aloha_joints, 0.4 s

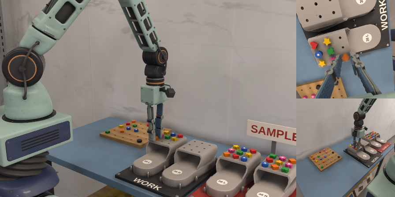R joints 39 34 19 118 -21 31 85, 418 -167 110, -1 0 -100, -100 -1 1, 26. Torso joints 417. Base. Camera -497 -849 536, 76 60 -25, 61 -79 -1
[0.683, 0.590, 0.334, 2.064, -0.371, 0.548, 1.481, 0.19, 0.417, 0.000, 0.000, 0.000]

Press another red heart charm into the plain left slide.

[0.648, 0.573, 0.350, 2.023, -0.343, 0.609, 1.498, 0.23, 0.417, 0.000, 0.000, 0.000]
